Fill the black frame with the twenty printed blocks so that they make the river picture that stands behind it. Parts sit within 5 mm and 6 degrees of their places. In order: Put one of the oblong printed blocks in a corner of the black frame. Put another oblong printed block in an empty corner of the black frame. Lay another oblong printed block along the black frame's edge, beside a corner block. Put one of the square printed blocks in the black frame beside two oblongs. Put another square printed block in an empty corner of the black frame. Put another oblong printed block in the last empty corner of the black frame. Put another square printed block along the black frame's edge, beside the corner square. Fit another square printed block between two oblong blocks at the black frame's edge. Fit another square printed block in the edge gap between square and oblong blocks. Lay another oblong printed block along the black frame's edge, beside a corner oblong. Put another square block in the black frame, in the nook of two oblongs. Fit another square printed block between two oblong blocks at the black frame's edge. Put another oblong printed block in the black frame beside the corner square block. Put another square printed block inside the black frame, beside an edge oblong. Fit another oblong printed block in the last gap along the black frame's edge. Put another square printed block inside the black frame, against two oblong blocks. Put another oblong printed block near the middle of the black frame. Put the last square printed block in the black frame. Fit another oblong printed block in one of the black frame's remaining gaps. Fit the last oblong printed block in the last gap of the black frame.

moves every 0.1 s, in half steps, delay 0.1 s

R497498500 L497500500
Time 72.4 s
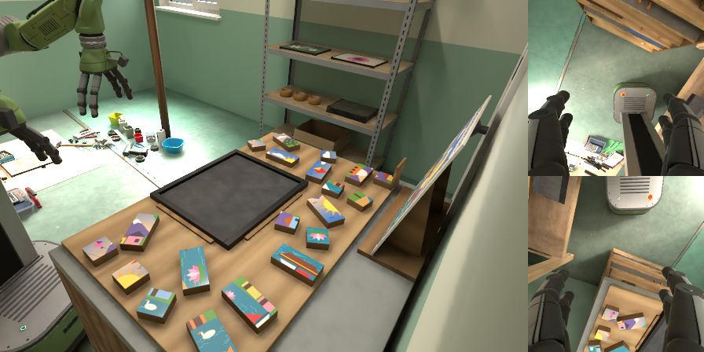C533 R390585369500600500528500596126t518426647i518574647m482574647r482426647e317542383 L393585463500600500472500404126t518574647i518426647m482426647r482574647e322548482

B502502499
B506506497
B511512493
B517518490
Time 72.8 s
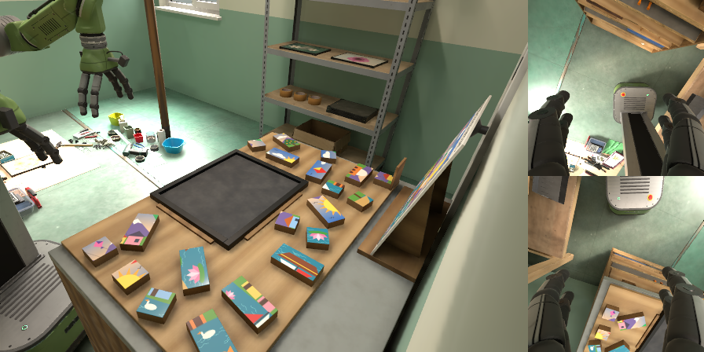C533 R391585369500600500528500596126t518426647i518574647m482574647r482426647e318542384 L394585463500600500471500404126t518574647i518426647m482426647r482574647e324548482

B523524486
L506502506 B529530483
B534535480
B539539478
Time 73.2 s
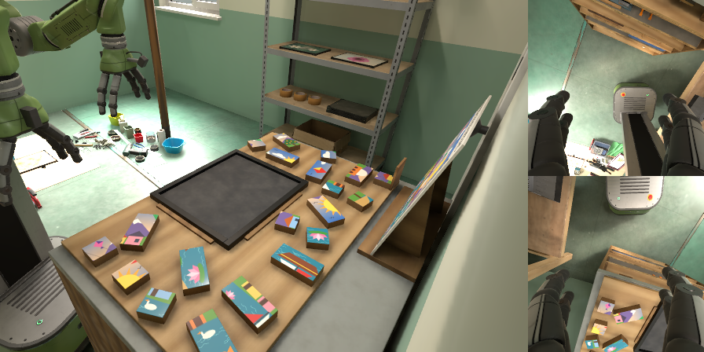C533 R402585372500600500533500594126t518426647i518574647m482574647r482426647e331542391 L411585466500600500467500406126t518574647i518426647m482426647r482574647e342548489

B543543475
R501500501 B546546473
B549549472
B551551471
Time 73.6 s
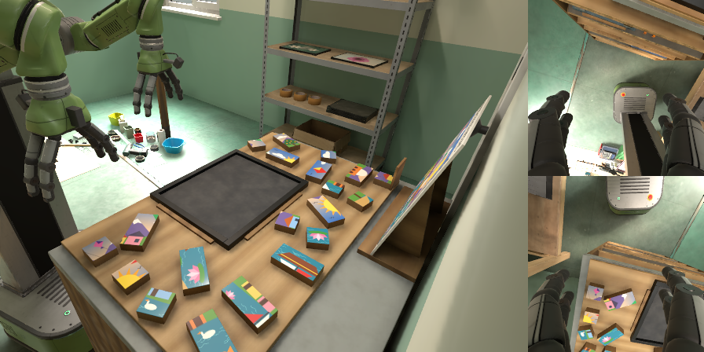C533 R418585375500600500539500592126t518426647i518574647m482574647r482426647e345542397 L432585469500600500461500408126t518574647i518426647m482426647r482574647e361548494

B552552469
B553553469
B553553469
B552552470
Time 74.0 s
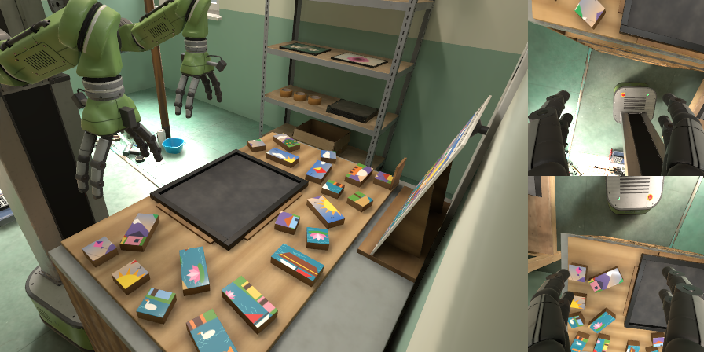C533 R439585378500600500547500588126t518426647i518574647m482574647r482426647e367542406 L461585470500600500453500412126t518574647i518426647m482426647r482574647e392548501

B551551470
B549549472
B546546473
B542542476
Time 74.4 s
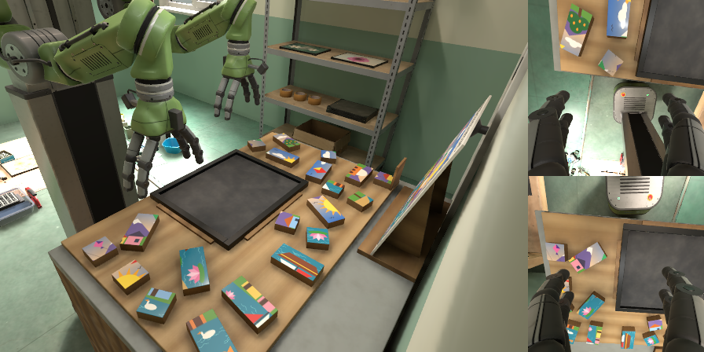C533 R459585379500600500554500584126t518426647i518574647m482574647r482426647e390542413 L489585468500600500446500416126t518574647i518426647m482426647r482574647e423548506

B538538478
B533534480
B528529483
B523524486
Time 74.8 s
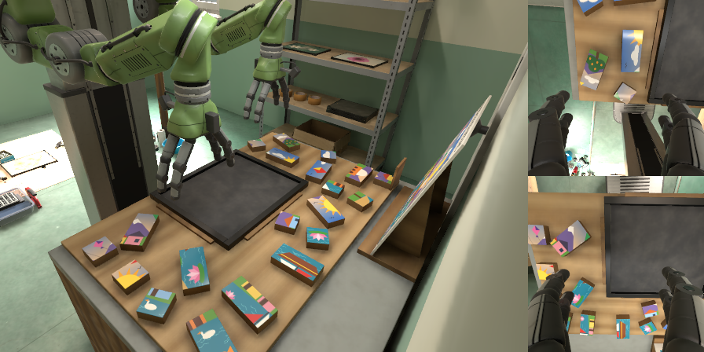C533 R475585378500600500560500580126t518426647i518574647m482574647r482426647e411542417 L511585465500600500440500420126t518574647i518426647m482426647r482574647e450548507

R494498500 B517518490
B511512493
B505505497
hold
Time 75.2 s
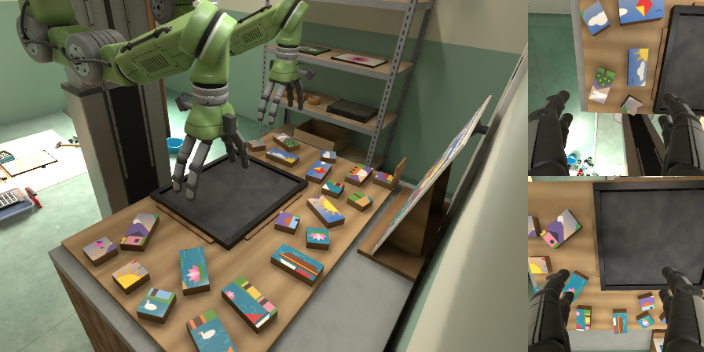C533 R480585378500600500562500579126t518426647i518574647m482574647r482426647e416542418 L518585464500600500438500421126t518574647i518426647m482426647r482574647e458548507

hold
hold
hold
hold
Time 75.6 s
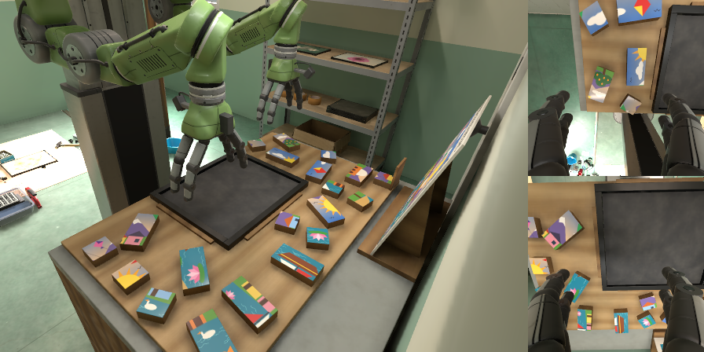C533 R479585377500600500562500579126t518426647i518574647m482574647r482426647e417542418 L517585464500600500438500421126t518574647i518426647m482426647r482574647e458548507

hold
hold
hold
hold
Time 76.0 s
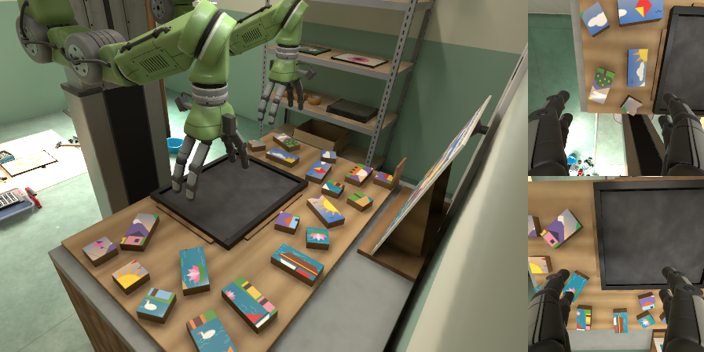C533 R480585377500600500562500579126t518426647i518574647m482574647r482426647e417542418 L517585464500600500438500421126t518574647i518426647m482426647r482574647e458548507

hold
hold
hold
hold
hold
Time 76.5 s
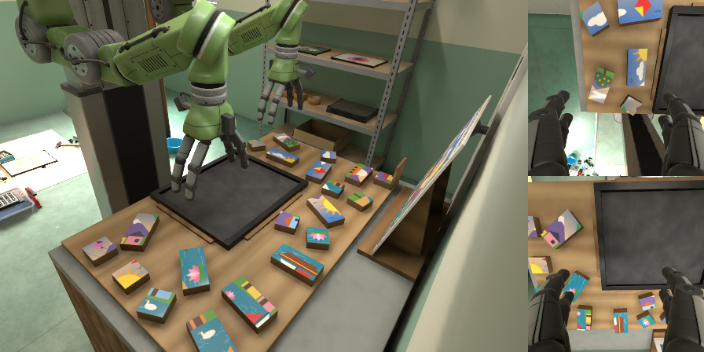C533 R479585377500600500562500579126t518426647i518574647m482574647r482426647e417542418 L517585464500600500438500421126t518574647i518426647m482426647r482574647e458548507

hold
hold
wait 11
R496508487500508500500t500504500i500496500m500496500r500504500 L509508486500516500500t500495500i500505500m500505500r500495500
R495522469500516500500t500510500i500490500m500490500r500510500 L523522469500538500500t500490500i500510500m500510500r500490500
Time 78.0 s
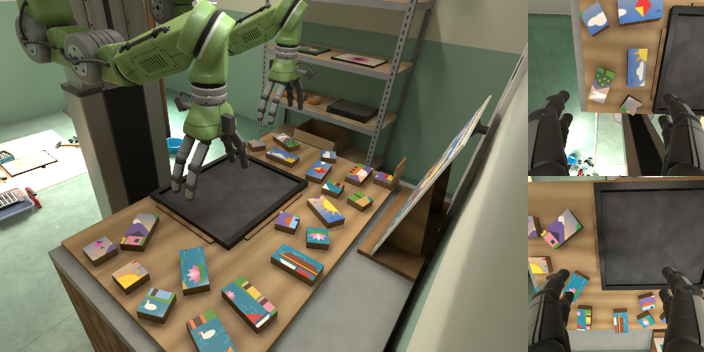C533 R479585377500600500562500579126t518426647i518574647m482574647r482426647e417542418 L517585464500600500438500421126t518574647i518426647m482426647r482574647e458548507

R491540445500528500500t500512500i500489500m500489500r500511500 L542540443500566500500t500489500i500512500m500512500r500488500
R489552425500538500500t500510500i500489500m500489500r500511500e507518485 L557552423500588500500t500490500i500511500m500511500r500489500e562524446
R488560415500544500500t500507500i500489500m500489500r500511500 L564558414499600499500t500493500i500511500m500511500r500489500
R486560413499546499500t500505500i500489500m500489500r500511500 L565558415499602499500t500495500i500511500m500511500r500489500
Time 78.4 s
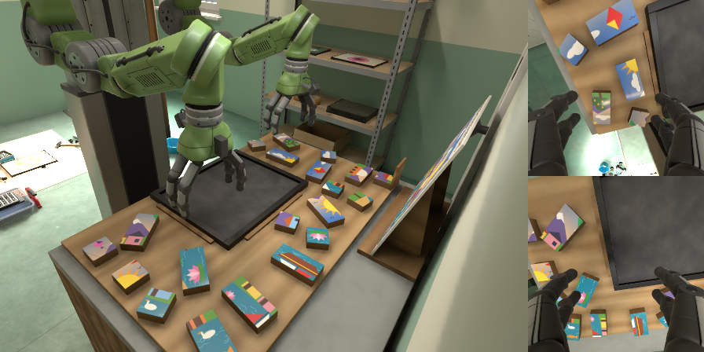C533 R478594365500600500577500563103t518440647i518560647m482560647r482440647e419546411 L527594451499600501408500461103t518560647i518441647m482441647r482559647e471553496

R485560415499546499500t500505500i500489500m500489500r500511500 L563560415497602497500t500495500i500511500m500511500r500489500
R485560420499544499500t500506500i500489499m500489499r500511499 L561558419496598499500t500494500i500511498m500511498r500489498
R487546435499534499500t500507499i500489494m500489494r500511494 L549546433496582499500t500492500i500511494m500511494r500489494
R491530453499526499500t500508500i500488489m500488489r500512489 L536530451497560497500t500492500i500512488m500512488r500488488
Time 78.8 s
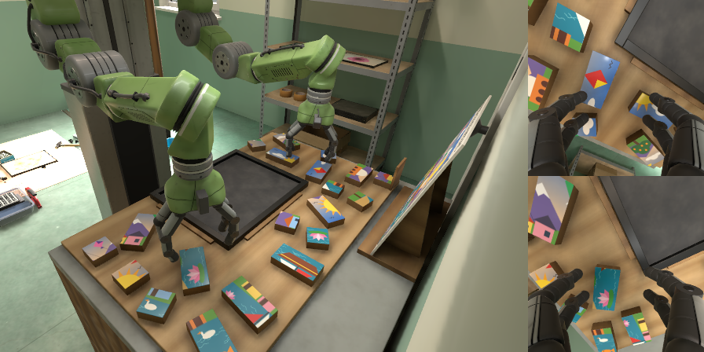C533 R475607348500600501593500536082t518447647i518546646m482546646r482454646e422550401 L540607434499600501404499530082t518553647i518455646m482455646r482545646e484557483

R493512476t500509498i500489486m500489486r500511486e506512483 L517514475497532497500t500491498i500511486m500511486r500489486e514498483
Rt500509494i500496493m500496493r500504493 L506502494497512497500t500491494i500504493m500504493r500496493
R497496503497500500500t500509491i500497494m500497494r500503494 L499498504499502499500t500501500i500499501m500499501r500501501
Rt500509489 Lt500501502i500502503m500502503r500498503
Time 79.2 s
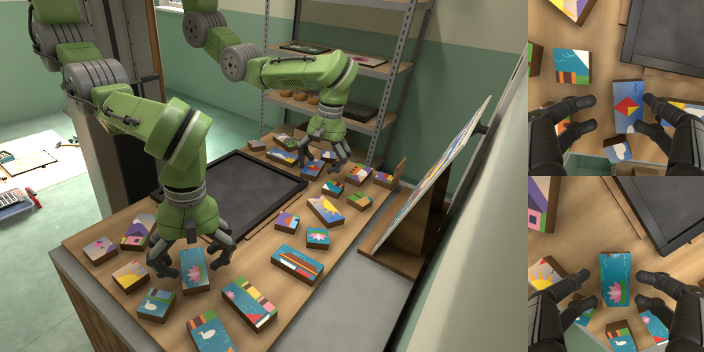C533 R475610343500600501596500529059t518458644i518533634m482533634r482467634e422552399 L544609429500600500413500549060t518543645i518467633m482467633r482533633e487556481

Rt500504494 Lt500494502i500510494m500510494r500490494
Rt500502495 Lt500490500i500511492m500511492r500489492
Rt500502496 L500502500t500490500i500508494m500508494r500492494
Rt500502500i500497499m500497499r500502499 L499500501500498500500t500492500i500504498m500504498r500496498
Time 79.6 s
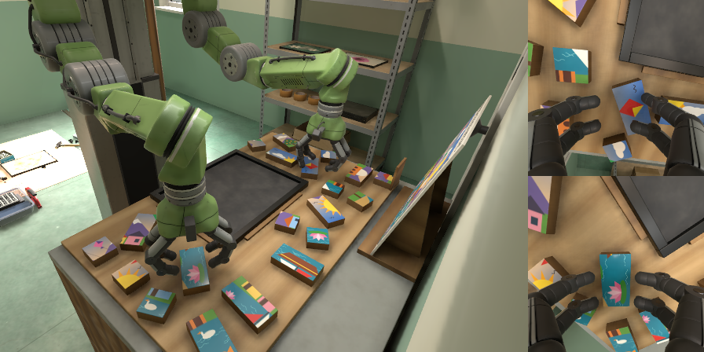C533 R475609343500600500596500528050t518466633i518532630m482532630r482468631e422552400 L544609429500600500413500549049t518540646i518475629m482475629r482525629e487556481

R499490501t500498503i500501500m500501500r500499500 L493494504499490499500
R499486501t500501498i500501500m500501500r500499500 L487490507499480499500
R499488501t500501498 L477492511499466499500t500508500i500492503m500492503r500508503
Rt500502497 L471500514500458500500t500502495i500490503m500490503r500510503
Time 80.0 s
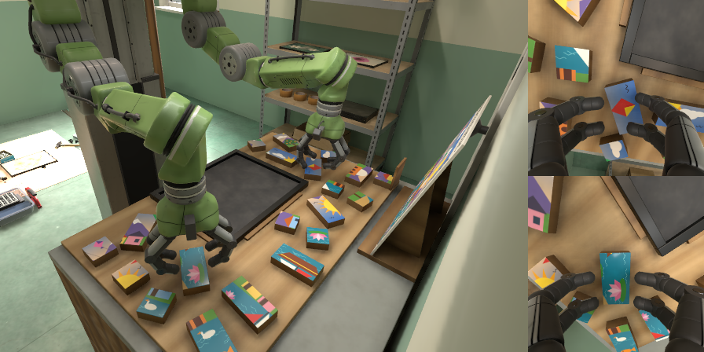C533 R475608342500600500596500528049t518467632i518532630m482532630r482468630e422551400 L542608430500600500408500540040t518534646i518478628m482478628r482522628e484556482

L473508512500464500500t500499489
L481510507500474500500t500494486
Lt500498491
Lt500499496
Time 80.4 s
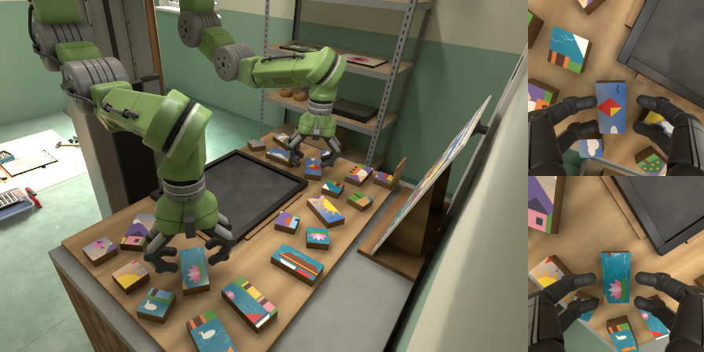C533 R474607343500600500596500528048t518468631i518532630m482532630r482468630e422551400 L538609432500600499402500519049t518534635i518468631m482468631r482532631e482557484

Lt500499499
Lt500499499
hold
hold
R499496504 L497498503
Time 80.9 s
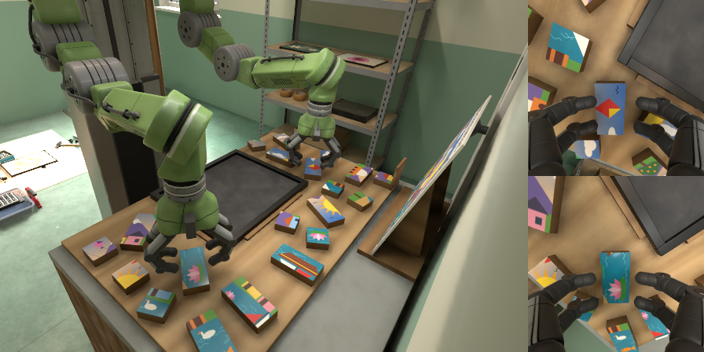C533 R475608343500600500596500528048t518468631i518532630m482532630r482468630e422551400 L538609432500600500402500518048t518532631i518468631m482468631r482532631e481557484

R497496506 L496498504
hold
hold
hold
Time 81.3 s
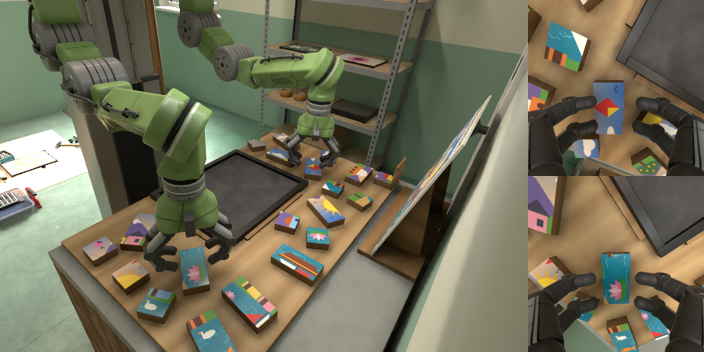C533 R474607343500600500596500528048t518468631i518532630m482532630r482468630e422551400 L537609432500600500402500518048t518532631i518468631m482468631r482532631e481558485

L504498504
L510498507
L513498507
L513498507
R499498501 L508498506
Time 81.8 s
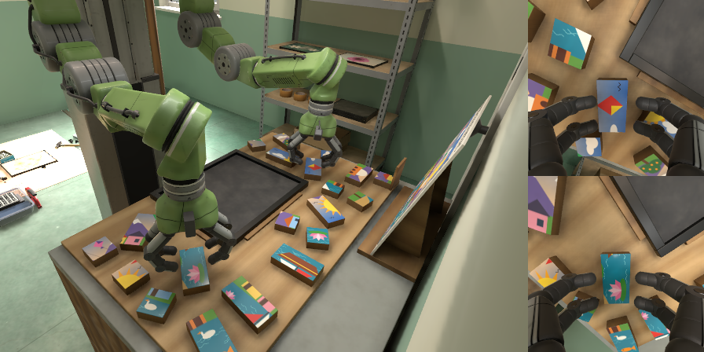C533 R474607343500600500596500528048t518468631i518532630m482532630r482468630e422551400 L539609433500600500402500518048t518532631i518468631m482468631r482532631e482557485

hold
hold
L499498501501500499500
hold
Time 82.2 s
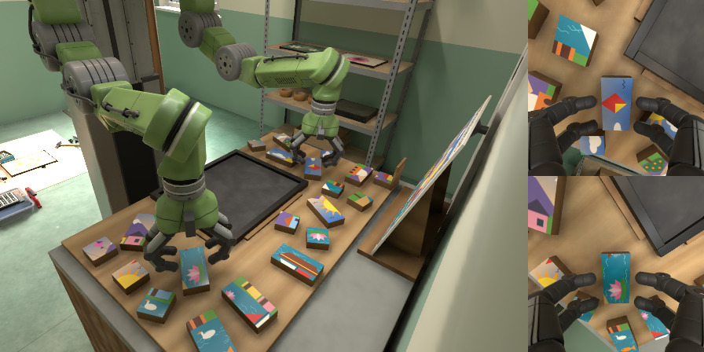C533 R474607343500600500596500528048t518468631i518532630m482532630r482468630e422551400 L540609433500600500402500518048t518532631i518468631m482468631r482532631e483557484

hold
L499510501500498500500
L499518501
L499520501499498501500
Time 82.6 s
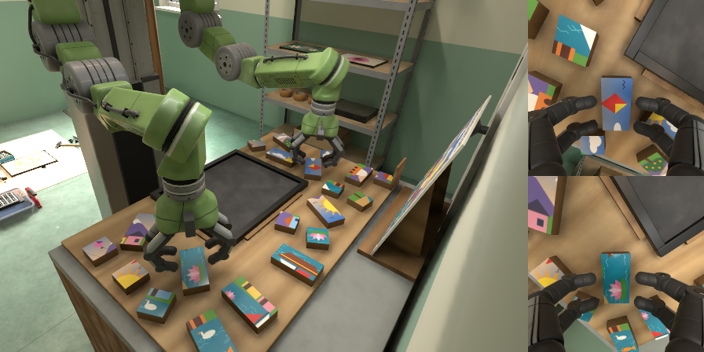C533 R474607343500600500596500528048t518468631i518532630m482532630r482468630e422551400 L540610433500600500402500517048t518532631i518468631m482468631r482532631e483557484

L499514501
hold
hold
hold
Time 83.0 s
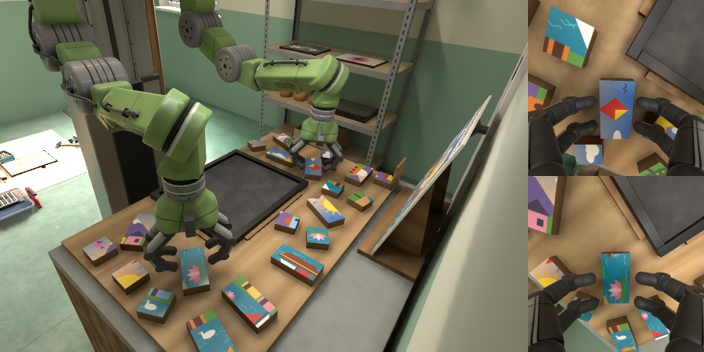C533 R474607343500600500596500528048t518468631i518532630m482532630r482468630e422551400 L540613433500600500401500516048t518532631i518468631m482468631r482532631e483558484

Lt500496500i500505500m500505500r500495500
hold
Li500505500m500505500r500495500
Lt500494500i500505500m500505500r500495500
Lt500499499i500501499m500501499r500499499
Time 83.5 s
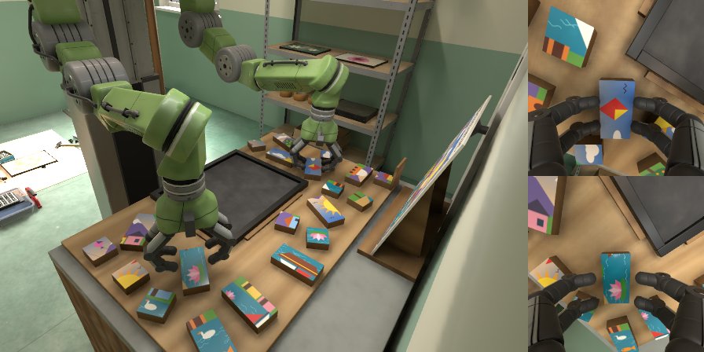C533 R474607343500600500596500528048t518468631i518532630m482532630r482468630e422551400 L540613433500600500401500516040t518528631i518472631m482472631r482528631e483558485

Lt500498499i500504498m500504498r500496498
Lt500497498i500506497m500506497r500494497
Li500505498m500505498r500495498
L499490501
L499470501i500505499m500506499r500495499
L497456500500510500500t500496498i500506498m500506498r500494498
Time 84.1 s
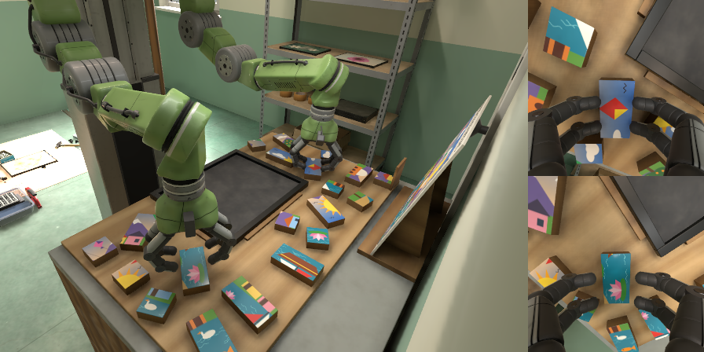C533 R474607343500600500596500528048t518468631i518532630m482532630r482468630e422551400 L540612433500600500401500516038t518527630i518473630m482473630r482526630e483557484

L493456496500526500500i500507498m500507498r500493498
L487470490500550500500
L483484483500578500500
L479496478500596500500t500495498i500508497m500508497r500492497
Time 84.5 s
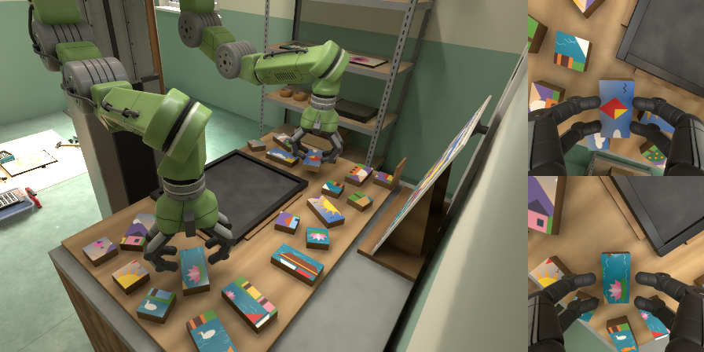C533 R474607343500600500596500528048t518468631i518532630m482532630r482468630e422551400 L539605432500600500406500534038t518527630i518473630m482473630r482526630e483555484

L478498477500602500500
L476500478500604500500
L476498478500604500500
L478498480500602500500
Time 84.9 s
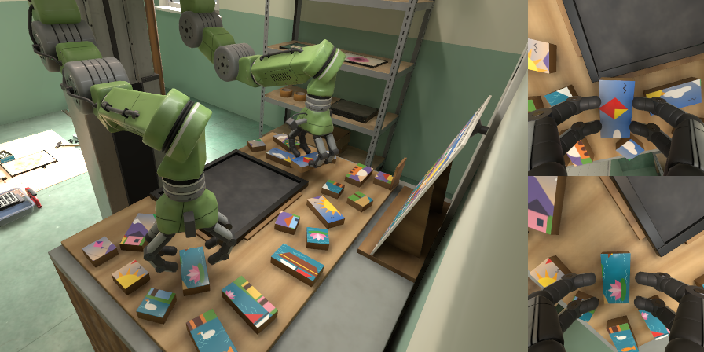C533 R474607343500600500596500528048t518468631i518532630m482532630r482468630e422551400 L534605426500600500459500591038t518527630i518474630m482473630r482526630e481557481

L478498480500602500500
L476500478500604500500
L476498478499604501500
L476498478499602501500
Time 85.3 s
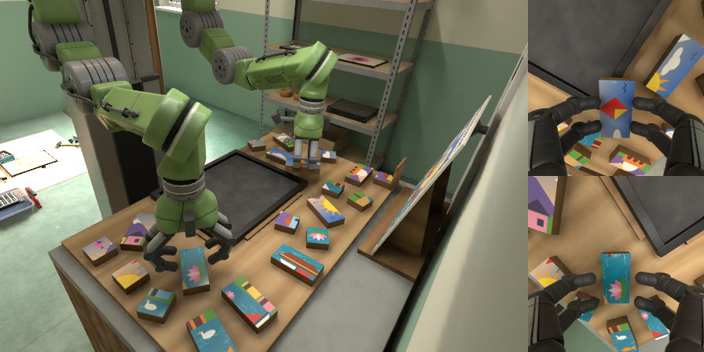C533 R474607343500600500596500528048t518468631i518532630m482532630r482468630e422551400 L530605422500600500521500598038t518527630i518474630m482473630r482526630e480559479

L478498480500602500500
L476498478500604500500
L478498480500604500500
L478498480500602500500
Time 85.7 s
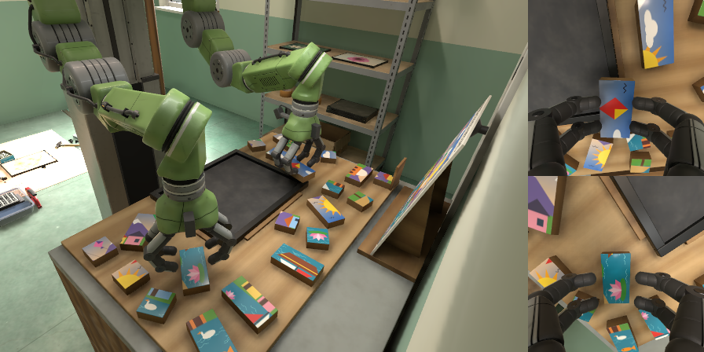C533 R474607343500600500596500528048t518468631i518532630m482532630r482468630e422551400 L526605417500600500581500558038t518527630i518474630m482473630r482526630e479560477

L479498478500602500500
L476500478500604500500
L476500478500604500500
L481502483499592501500
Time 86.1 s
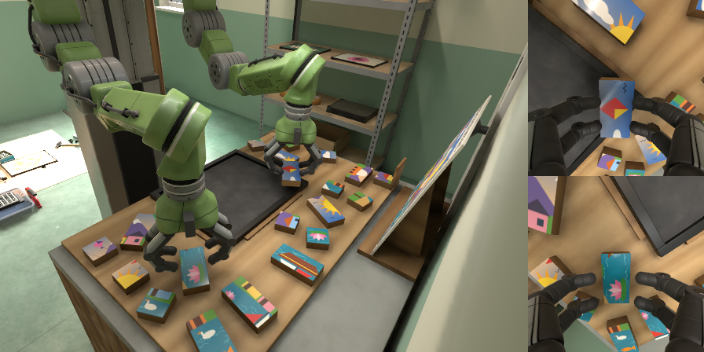C533 R474607343500600500596500528048t518468631i518532630m482532630r482468630e422551400 L521605413500600501599500488038t518527630i518474630m482473630r482526630e478561474

L485504487499572501500
L490506493499544499500
L494502497499520499500
hold
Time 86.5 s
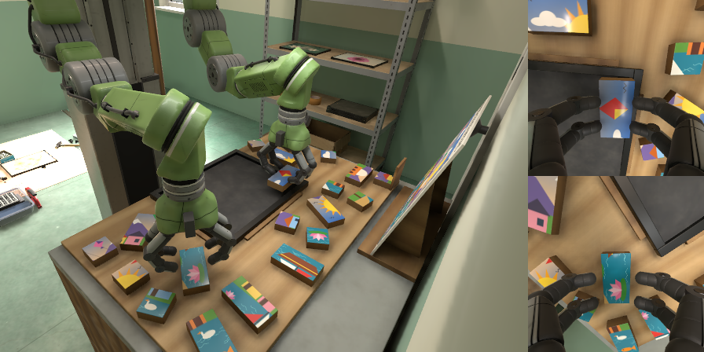C533 R474607343500600500596500528048t518468631i518532630m482532630r482468630e422551400 L518606409500600500579500439038t518527630i518474630m482473630r482526630e477562472

hold
hold
R500504503
R500510503 L499502501500500500500
R500516503 L499510501
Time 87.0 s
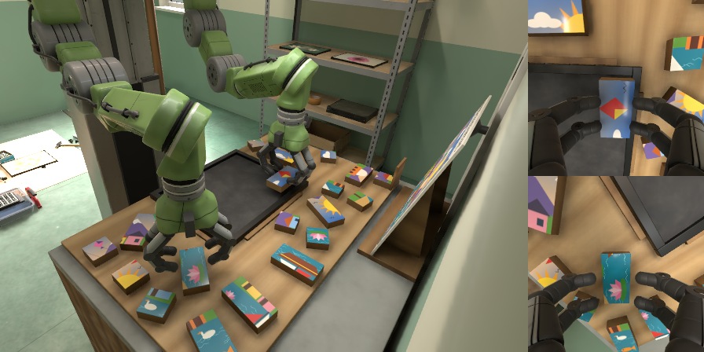C533 R474608343500600500596500528048t518468631i518532630m482532630r482468630e422551400 L518606409500600500579500438038t518527630i518474630m482473630r482526630e477562472

R499518501 L499518501
R499520501 L501522504
R499516501 L503522503
R499510504 L503512503
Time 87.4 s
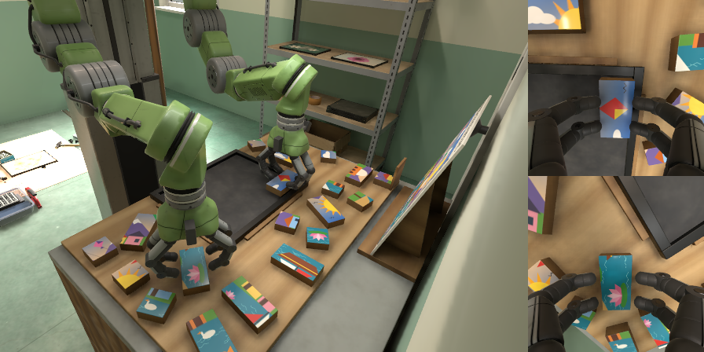C533 R474612343500600500596500528048t518468631i518532630m482532630r482468630e422553400 L518610409500600500579500438038t518527630i518474630m482473630r482526630e477564472

hold
hold
hold
Rt500504500i500495501m500495501r500505501 Lt500497499i500504499m500504499r500496499
Lt500499500i500501500m500501500r500499500
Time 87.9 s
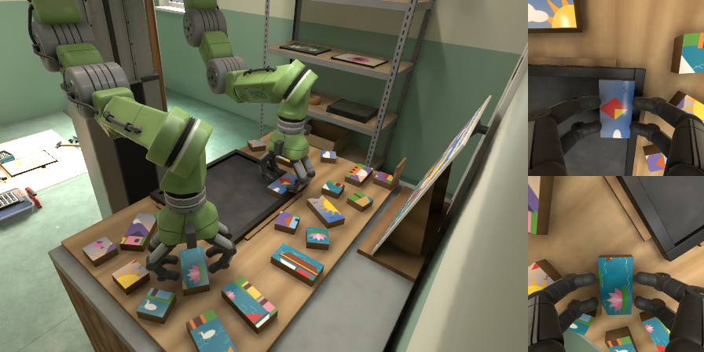C533 R474613343500600500596500528047t518468631i518532630m482532630r482468630e422553400 L519611409500600500579500438038t518527630i518474630m482473630r482526630e477564472

Ri500495500m500495500r500505500 Lt500501500i500499500m500499500r500501500
Rt500505500i500495500m500495500r500505500 Lt500502500i500498500m500498500r500502500
Ri500499500m500499500r500501500 Lt500503500i500497500m500497500r500503500
Rt500501499i500498499m500498499r500502499 Lt500504500i500495500m500495500r500504500
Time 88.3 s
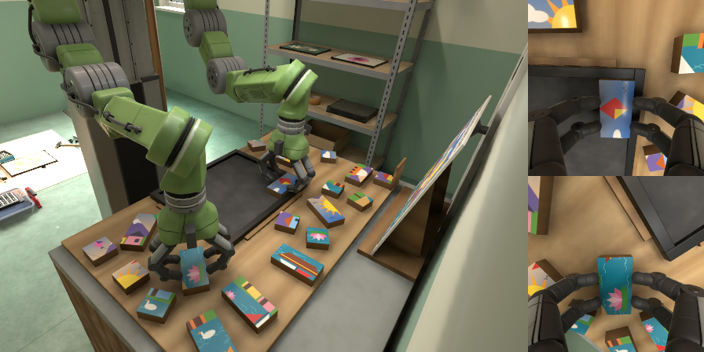C533 R474613343500600500596500528039t518472631i518527631m482527631r482473631e422553400 L519611409500600500579500438039t518528630i518473630m482473630r482527630e477564472

Rt500502498i500494498m500494498r500505498 Lr500504500
Rr500505498
hold
Rt500503499i500494498m500494498r500506498
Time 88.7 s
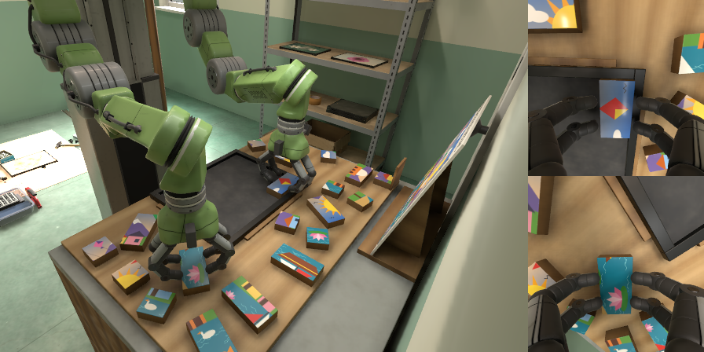C533 R474613343500600500596500528038t518473631i518526631m482526631r482473631e422553400 L519611409500600500579500438048t518532630i518468630m482468630r482532630e477564472

R499488501t500504498i500493497m500493497r500507497 L500492503
R499468501t500505498r500508497 L500482503
R500454514500492500500i500492497m500492497r500509497 L500478511500496500500
R502458537500478500500 L499482525500488500500
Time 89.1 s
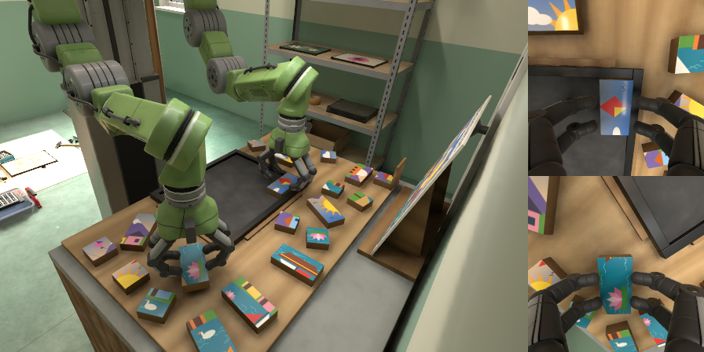C533 R474608343500600500595500530037t518473631i518526631m482526631r482473631e422552401 L519609409500600500579500439048t518532630i518468630m482468630r482532630e477563473

R507472571500456500500 L502488548500476500500
R509484605500434500500 L504494571500462500500
R512494628500418500500 L507498585500452500500
R513498635500412500500 L507498591500450500500
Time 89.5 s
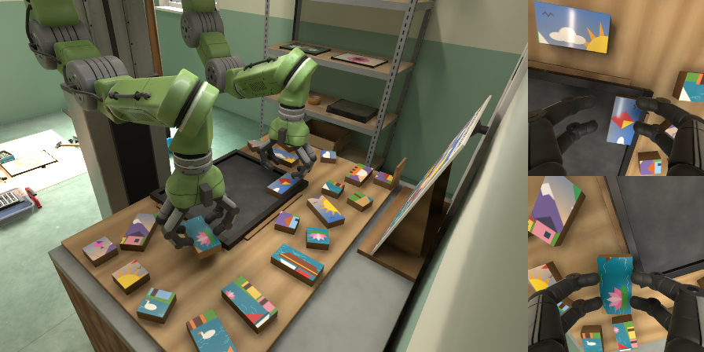C533 R476604359500600500580500561037t518473631i518526631m482526631r482473631e419552408 L519607420500600500590500456048t518532630i518468630m482468630r482532630e475565478

R513500635501410501500 L507500591501450501500
R513500635501410501500 L507500588501450501500
R513500632501410501500e472490552 L508500586501450501500e491504528
R513500632501412501500 L505500586500450500500
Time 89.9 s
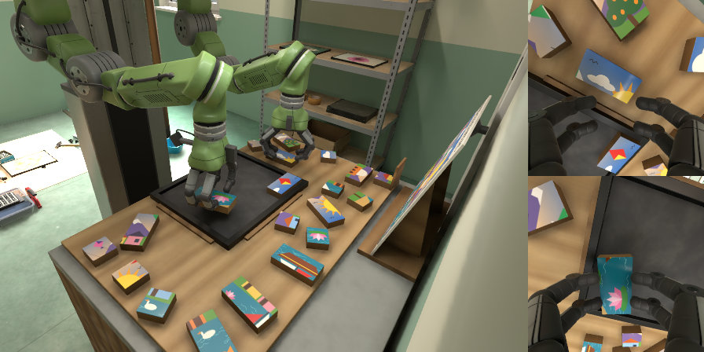C533 R478604386500600499528501596037t518473631i518526631m482526631r482473631e412554422 L521607438500600500600500490048t518532630i518468630m482468630r482532630e471568490

R513502635501412501500 L505500589501450499500
R513500635501412499500 L505500589501450499500
R511500633501410499500e488506528 L507500588500452500500
R513502632503410500500 L505504586501452501500
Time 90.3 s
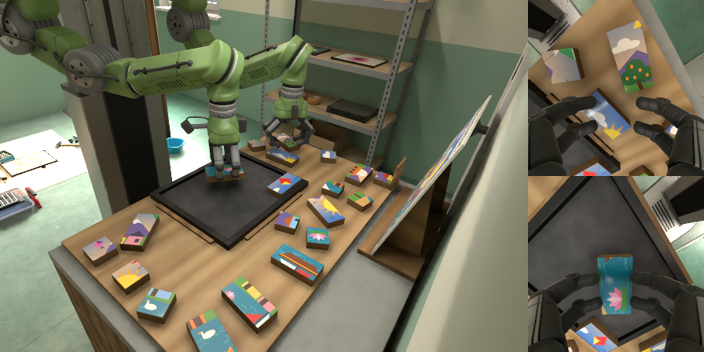C533 R481604413500600499466501594037t518473631i518526631m482526631r482473631e407552431 L523607456500600500596500526048t518532630i518468630m482468630r482532630e466569500

R510506618501422501500 L504506576501456501500
R509506591503440500500 L504508559501466499500
R506506558501462499500 L502510537501478499500
R502504526501482499500 L500506517
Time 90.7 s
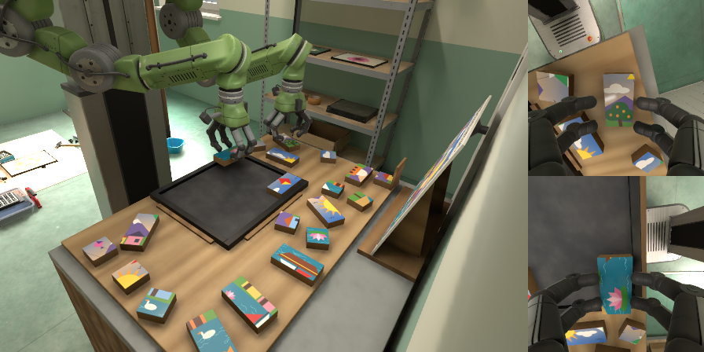C533 R483605435500600499424500565037t518473631i518526631m482526631r482473631e407552435 L524609470500600499585500552048t518532630i518468630m482468630r482532630e461570507

hold
L497498500
R497498500 Le499476501
hold
